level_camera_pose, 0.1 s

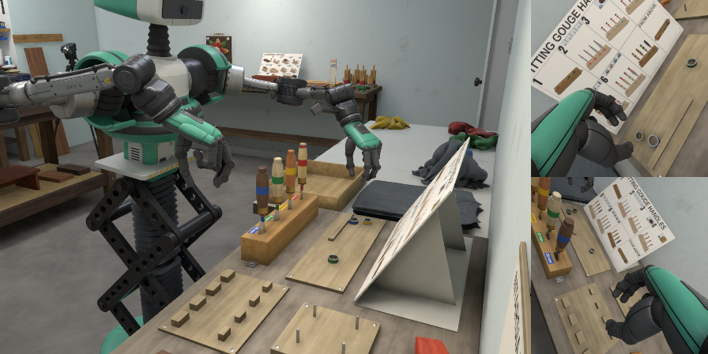R -115 269 794, 0 100 0, 99 0 14, 34, tips 15 22 125, 24 71 126, 6 71 126, -10 41 66, -21 39 59. L 247 377 1145, -1 100 0, -58 -1 81, 33, tips 15 -23 124, 24 -71 125, 6 -70 125, -10 -40 66, -22 -39 60. Base. Camera 524, 0 32 95, 100 0 0
R471567448500600500599500514034t500500500i500500500m500500500r500500500l500500500 L562594536499600500442499581033t500500500i500500500m500500500r500500500l500500500 B500500500

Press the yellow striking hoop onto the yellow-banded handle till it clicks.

L567607534500600500444500583033i500499500
